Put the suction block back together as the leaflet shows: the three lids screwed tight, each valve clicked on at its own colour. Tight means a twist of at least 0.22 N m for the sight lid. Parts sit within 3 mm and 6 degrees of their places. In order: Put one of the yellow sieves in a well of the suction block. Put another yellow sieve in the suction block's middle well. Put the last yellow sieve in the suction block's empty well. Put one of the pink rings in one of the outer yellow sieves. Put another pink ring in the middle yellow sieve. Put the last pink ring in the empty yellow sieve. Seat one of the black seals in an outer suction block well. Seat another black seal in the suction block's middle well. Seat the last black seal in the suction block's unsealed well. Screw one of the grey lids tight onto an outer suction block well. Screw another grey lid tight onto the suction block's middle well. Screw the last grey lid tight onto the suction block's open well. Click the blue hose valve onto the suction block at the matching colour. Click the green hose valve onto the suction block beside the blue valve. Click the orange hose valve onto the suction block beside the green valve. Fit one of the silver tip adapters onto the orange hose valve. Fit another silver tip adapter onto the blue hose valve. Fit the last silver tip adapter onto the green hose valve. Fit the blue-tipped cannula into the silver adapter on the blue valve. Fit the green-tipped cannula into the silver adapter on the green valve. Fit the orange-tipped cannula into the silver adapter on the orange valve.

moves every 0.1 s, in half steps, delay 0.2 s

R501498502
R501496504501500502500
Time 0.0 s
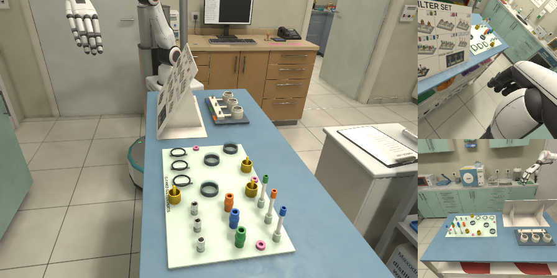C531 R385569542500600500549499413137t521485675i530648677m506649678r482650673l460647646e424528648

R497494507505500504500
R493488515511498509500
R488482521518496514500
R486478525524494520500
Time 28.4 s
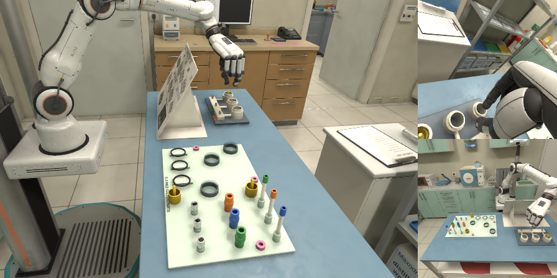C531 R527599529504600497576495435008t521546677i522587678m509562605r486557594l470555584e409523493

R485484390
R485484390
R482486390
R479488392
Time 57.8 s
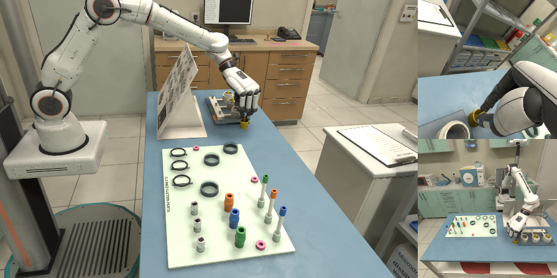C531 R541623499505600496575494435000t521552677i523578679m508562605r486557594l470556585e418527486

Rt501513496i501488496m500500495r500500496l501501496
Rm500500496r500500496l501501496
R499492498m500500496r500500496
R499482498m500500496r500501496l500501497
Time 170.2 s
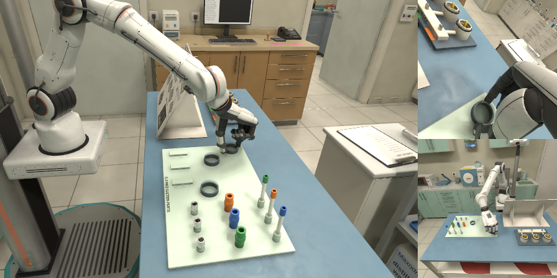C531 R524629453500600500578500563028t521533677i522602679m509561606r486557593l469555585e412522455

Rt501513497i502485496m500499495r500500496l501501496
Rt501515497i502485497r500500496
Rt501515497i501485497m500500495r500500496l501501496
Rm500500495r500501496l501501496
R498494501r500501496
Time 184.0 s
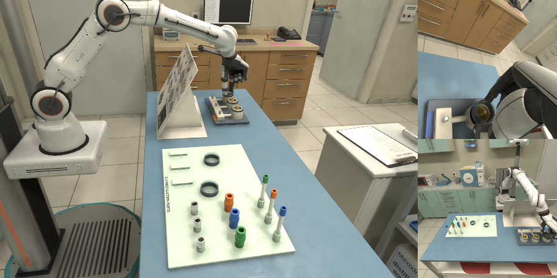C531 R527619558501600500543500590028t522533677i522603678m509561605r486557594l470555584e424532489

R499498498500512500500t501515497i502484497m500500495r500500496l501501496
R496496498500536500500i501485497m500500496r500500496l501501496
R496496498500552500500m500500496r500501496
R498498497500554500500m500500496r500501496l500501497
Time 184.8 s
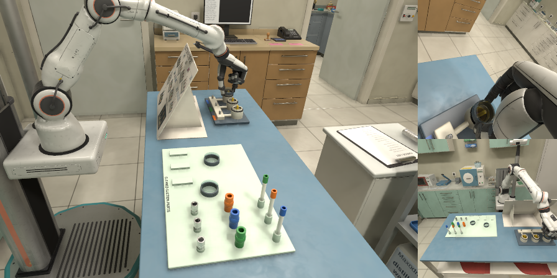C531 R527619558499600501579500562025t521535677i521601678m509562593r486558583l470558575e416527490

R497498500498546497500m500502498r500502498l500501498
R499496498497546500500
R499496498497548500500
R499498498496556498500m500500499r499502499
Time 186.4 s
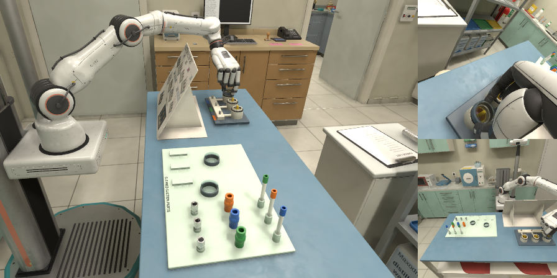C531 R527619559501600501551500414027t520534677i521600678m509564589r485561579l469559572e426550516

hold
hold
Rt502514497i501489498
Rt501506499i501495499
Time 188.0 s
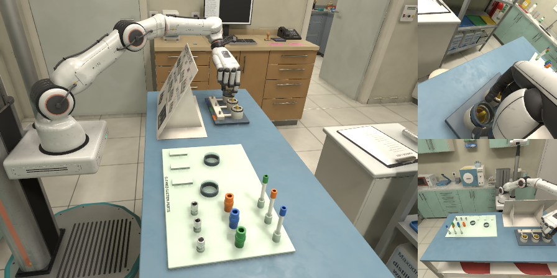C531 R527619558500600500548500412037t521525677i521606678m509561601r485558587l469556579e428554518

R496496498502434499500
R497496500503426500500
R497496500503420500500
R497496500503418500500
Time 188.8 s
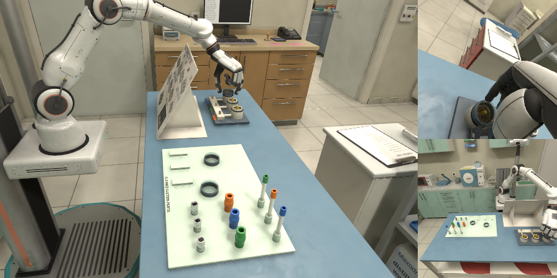C531 R527619559499600498600501492037t521526677i522607678m509561605r486558593l470556584e413528499

R499496496504450499500
R500496497503454500500
R499496496503456500500
R499498496503456500500
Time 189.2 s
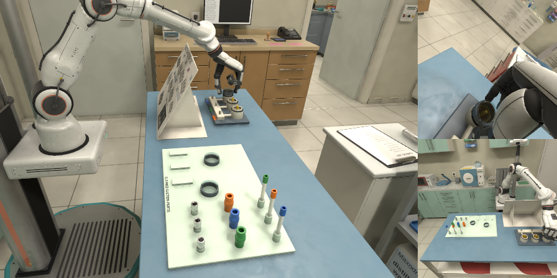C531 R527619559500600499594501534037t521526677i522607678m509561605r486558593l470556584e412525493

R500498497503454500500
R500498497504454502500
R499498498504450502500
R499498498504446502500
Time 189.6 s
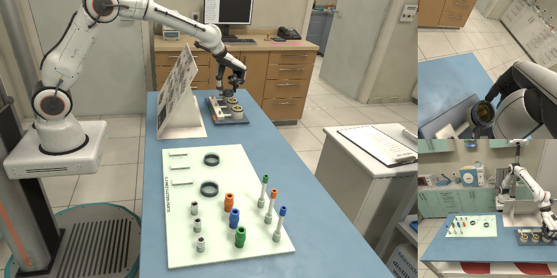C531 R527619558500600498577501563037t521526677i522607678m509561605r486558593l470556584e415526491

R499498498504448502500
R499498498504466502500
hold
R499496498501498502500
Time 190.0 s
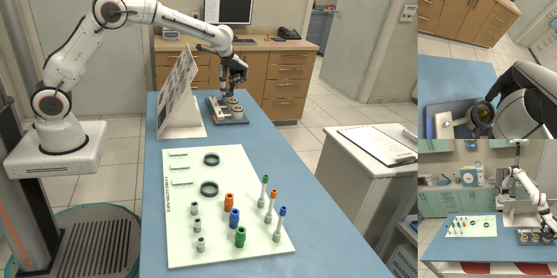C531 R527619559501600499548500588037t521526677i522607678m509561605r486558593l470556584e422531490

hold
hold
hold
R500498497
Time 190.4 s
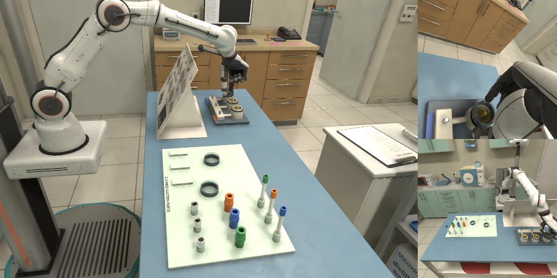C531 R527619559500600500543500590037t521526677i522607678m509561605r486558593l470556584e424532490

hold
R499498496
hold
hold
Rt500503500i500498500
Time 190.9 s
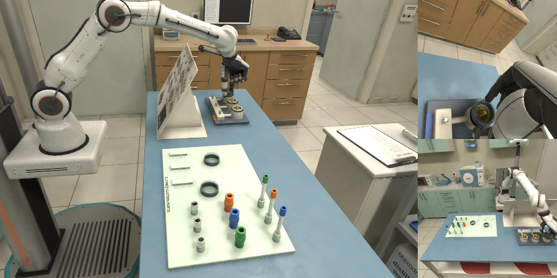C531 R528619558500600500543500590037t521526677i522607678m509561605r486558593l470556584e424532489

R499498498t500505500i500496500
Rt500505500i500496500
Rt500505500i500496500
Rt500504500i500496500
Rt500504500i500496500
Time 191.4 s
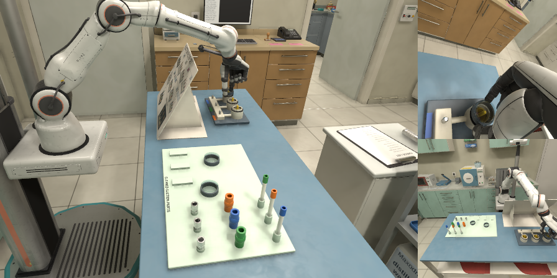C531 R528619558500600500543500590031t521530677i522604678m509561605r486558593l470556584e424532489

R499498498500504500500t500500499i499500500
R499498498500526500500t500505499i500495499m500500499r500500499
R499498498499548498500t501511498i501490498m500500496r500500496l501501496
R496496498500554497500t502515497i502486497m500500495
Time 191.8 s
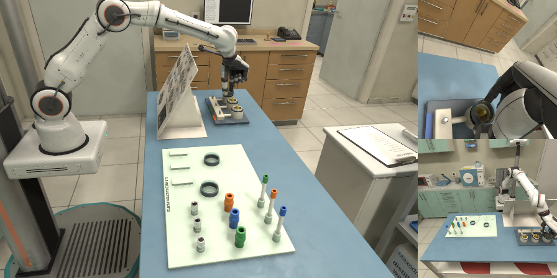C531 R528619558500600500546500589029t521532676i522602678m509561605r486558593l470556584e424532489

R496496498500552497500m500500495r500500496
R497496500499548498500t502515497i501486497m500500495r500500496l501501497
R497496500499546498500m500500496r500501496l501501497
R498496501499546498500m500500496r500501496l501501497
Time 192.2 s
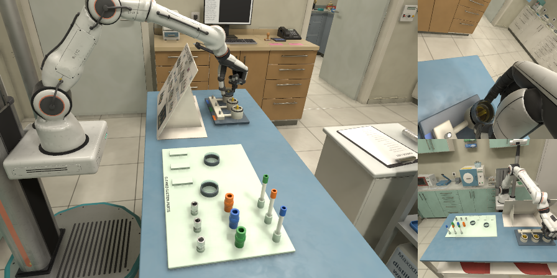C531 R528619558499600501577500564026t521534676i522600678m509562599r486558589l470556580e417527490

R498494501498546497500m500500496r500501496l500501497
R498494501498548497500t503514497m500500496r500501496l500501497
R498496501499548498500m500500496r500501496l500501497
R500496500497552500500m500501497r500501497l500501497
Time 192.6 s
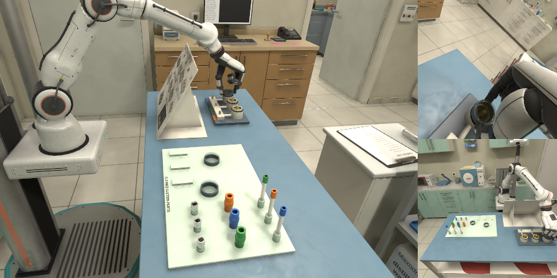C531 R527619558499600501594500534026t520534676i521600678m509562594r486558584l470558576e413525492

R500494500496560498500
R500494500498564497500m500502498r499502498
R500494500498566497500
R500494500497566500500
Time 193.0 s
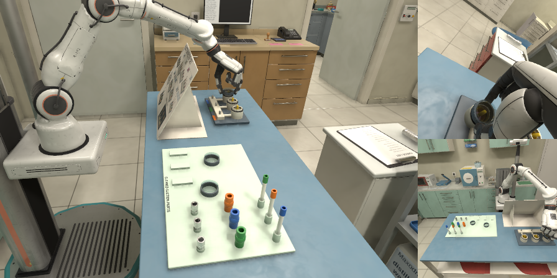C531 R527619558499600501600501493026t520534676i521600678m509563590r486559581l469559573e412527497

R500494500497566500500
R500494500497564500500
R500494500497564500500
R502494499497562500500
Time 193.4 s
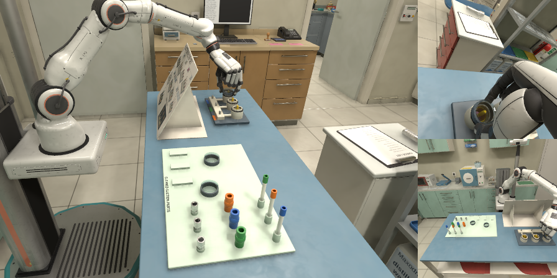C531 R527619558500600501585501447027t520533676i521600678m509564589r485561580l469559572e417534506

R502494499497560500500
R502494499497546500500
R500496497498524501500t505515497
hold
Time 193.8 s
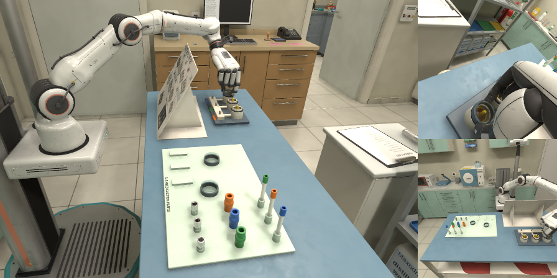C531 R527619558500600501553500415027t519534676i521600678m509564589r485561580l469559572e425549516

hold
Rt504512498i501490498
Rt501505499i500496499
Rt500499500i500501500
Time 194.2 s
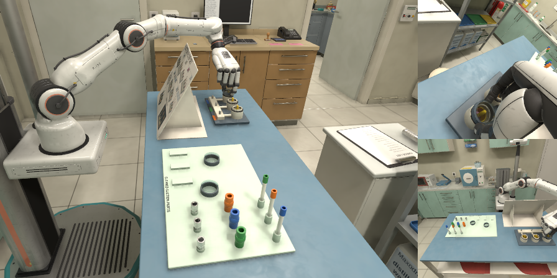C531 R527619558500600500548500412027t520534676i521600678m509564589r485561580l469559572e428555518

Rt500499500
Rt500498500i500501500
Rt500498500i500502500
Rt500495500i500505500m500499502r500499501l500499501
Rt502495500m500499508r500499502l501497504
Rt502497500m500499508r500497509l501497508
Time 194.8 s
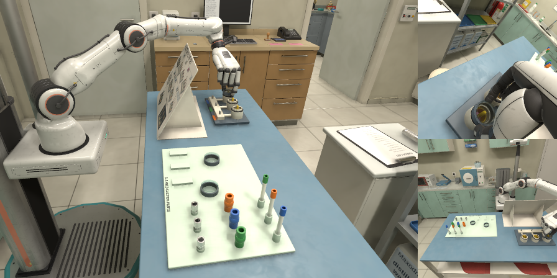C531 R528619558500600500548500412032t519530676i521603678m509564589r485561580l469559572e428555518

Rm500500509r500500507l501497507
R499496498500496500500m500500508r500499504l500499503
R499496498500478500500m500499507r500500503l501500502
R498496497500458500500m500500503r500500503l501500502
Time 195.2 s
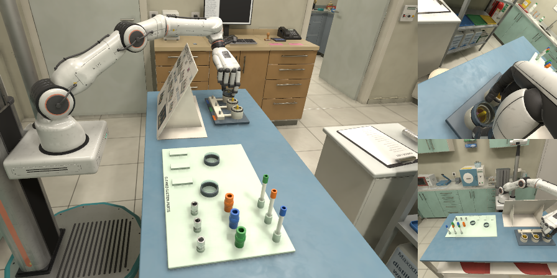C531 R528619558500600500548500412037t521526676i521606678m509563599r486559588l469555580e428555518

R496496498502446499500m500500502r500500503
R496496498502436499500r500500503l500500503
R496496498502426499500
R496496498502420499500m500500501r500499502
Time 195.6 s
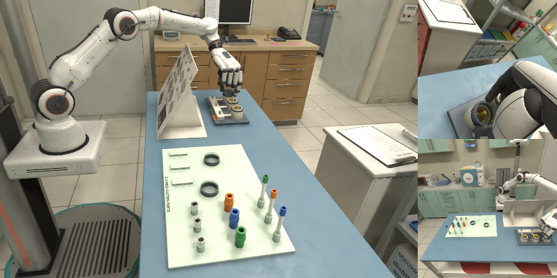C531 R528619558499600499574500432037t521526676i521607678m509562604r486558591l470555582e423544513

R496496498504418499500r500499502l501500501
R496496498504424499500
R496496498504432499500
R496496498504438499500
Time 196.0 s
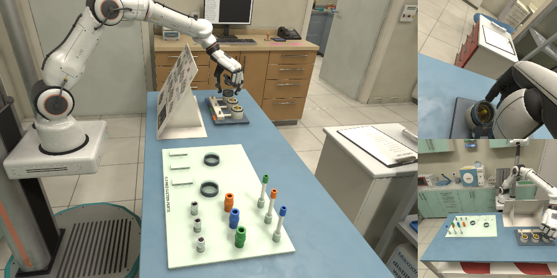C531 R527619558499600498599501485037t521526676i521607678m509562605r486557593l470555584e414530502

R499496496504446499500
R501496494504452499500
R500496497503456500500
R500498497503456500500
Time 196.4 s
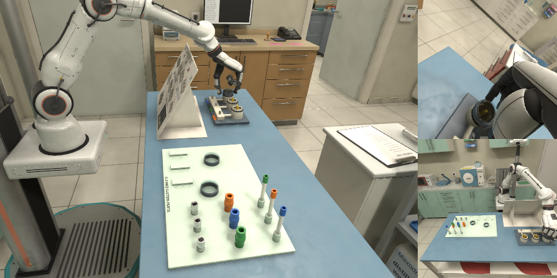C531 R527619559500600499595501530037t521526676i521607678m509562605r486557594l470555585e412525494

R500498497503456500500
R499498496503454500500
R498496497503454500500
R499498498504450502500
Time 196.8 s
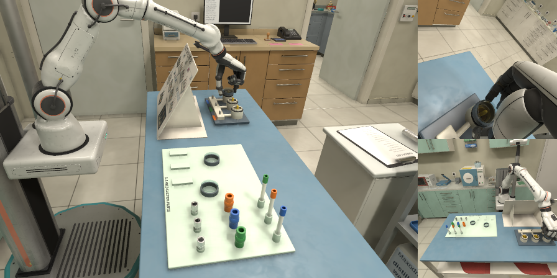C531 R527619558500600498581501559037t521526676i521607678m509562605r486557594l470555585e414526491

R502498499504446502500
R500498497504446502500
R499496498504466502500
R499498498501488502500
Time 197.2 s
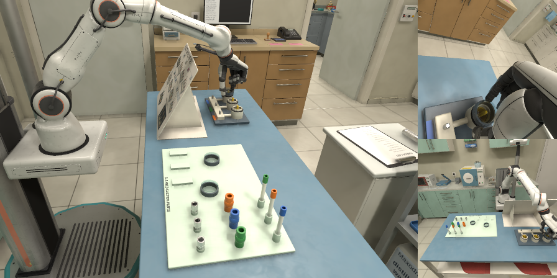C531 R527619558501600499552501585037t521526676i521607678m509562605r486557594l470555585e420529490

R499498498501498502500
hold
hold
Rt500502500i500498500
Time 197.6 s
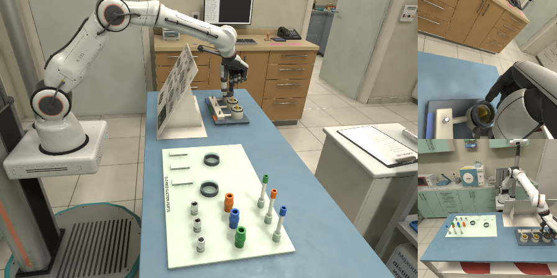C531 R527619558500600500543500590037t521526676i521607678m509562605r486557594l470555585e424532490

Rt500505500i500496500
hold
Rt500504500i500496500
Rt500503500i500496500
Rt500503500i500496500
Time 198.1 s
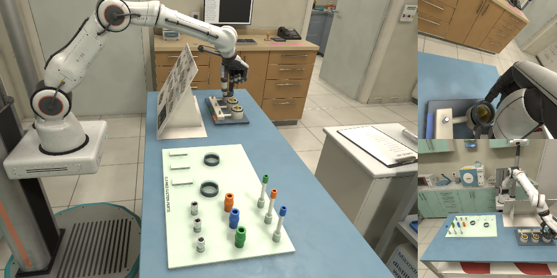C531 R527619558500600500543500590030t521531676i521603678m509562605r486557594l470555585e424532489

Rt500498500i500496500
Rt500503500m500500499r500500499l500500499
Rt501509498i501491498m500500496r500500496l500501497
Rt501515497i502486497m500499495l501501496
R498498497500502500500m500500495r500500496l501501496
R496498498500522500500t501514497i502485497m500500495r500500496l501501496
R496498498500546500500t501513498m500500496r500500496
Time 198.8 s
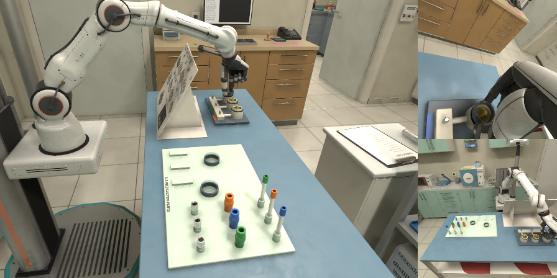C531 R527619558500600500543500590027t521533676i522600678m509562602r486557591l470556582e424532489

R496496498499556498500m500500496r500501496l501501497
R498498497499552498500m500500496r500501496l500501497
R496498498499550498500
R498498497499546498500m500500496r500501496l500501497
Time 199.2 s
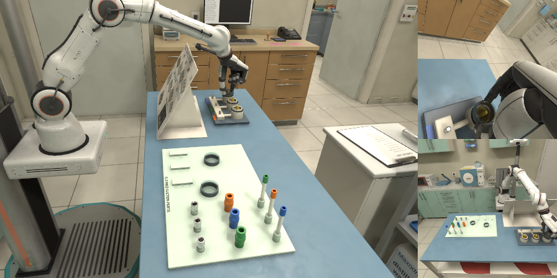C531 R527619558499600500566500575026t520534676i522600678m509562596r486557586l470557578e419528490

R496498498499544498500
R497498500498544497500i501486497m500501497r499501497l500501497
R497498500496546498500
R496498498497548500500t503513497i501485497m500502498r499502498
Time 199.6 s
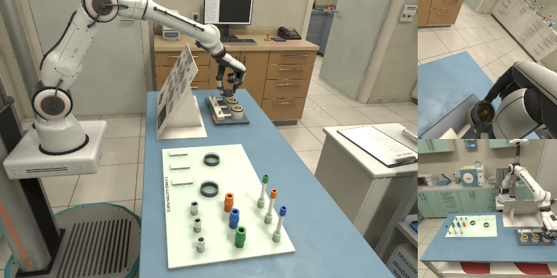C531 R527619558499600501588500548026t521534676i522600678m509562591r486559582l470559574e414525491

R498498497499552498500
R498496497499560498500
R499496498497564500500
R499496498496566498500
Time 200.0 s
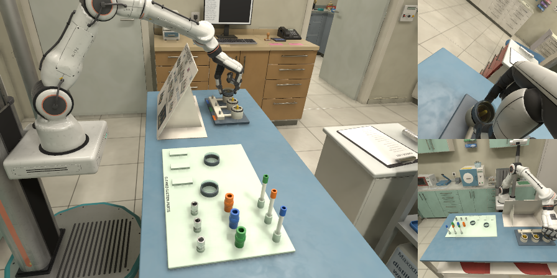C531 R527619558499600501599500513027t521534676i521601678m509564589r485560580l469559572e412525495

R499496498496566498500
R499496498497566500500
R499496498497564500500
R499496498496564501500
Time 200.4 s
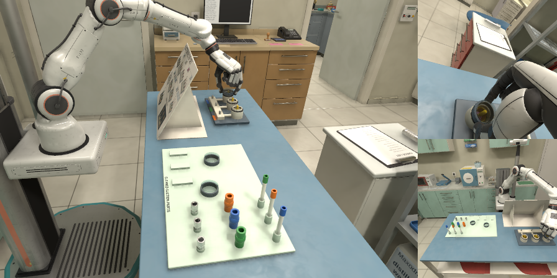C531 R527619558500600501594500465027t522534676i521600678m509564589r485560579l469559572e415531503

R499496498498564501500
R498496497498560501500
R498496497498550501500
R496498498498528501500
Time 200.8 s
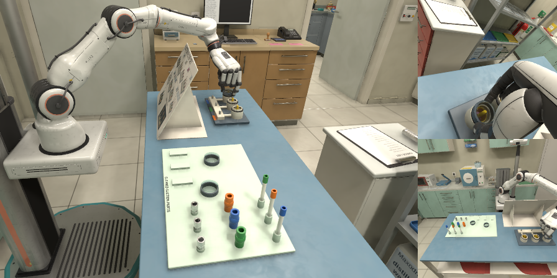C531 R527619559501600501567500426027t522534676i521600678m509564589r485560579l469559572e422543513

hold
hold
R498496497t500513498r500501500
hold
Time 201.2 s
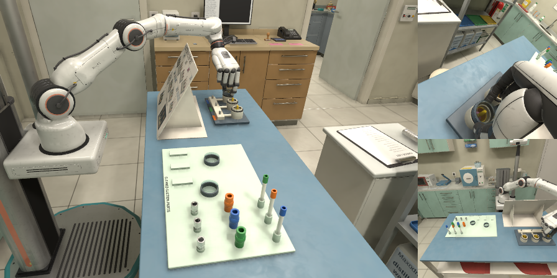C531 R527619559501600500548500412027t522534676i521600678m509564589r485560579l469559572e428554518

Rt500509498i501491498
Rt500502500i500498500r500500499
Rt500499500i500501500r500499500
Rt500498500i500501500
Rt500498500i500502500
Rt500498500i500502500
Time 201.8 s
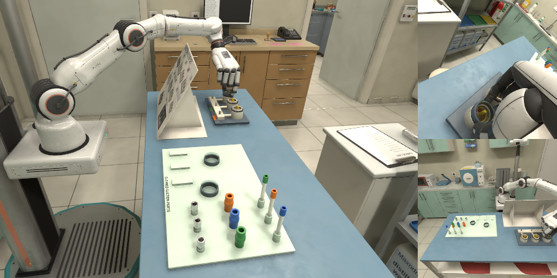C531 R527619559500600500548500412030t523532676i521602678m509564589r486560580l469559572e428554518

Rt500496500i500504500
Ri500503500m500499504r500499502l500499502
Rt499497500m500498509l501496504
Rt499498500m500497511r500498508l501497507
R499498498500492500500m500499510l501499505
R499498498500472500500m500500507l501500503
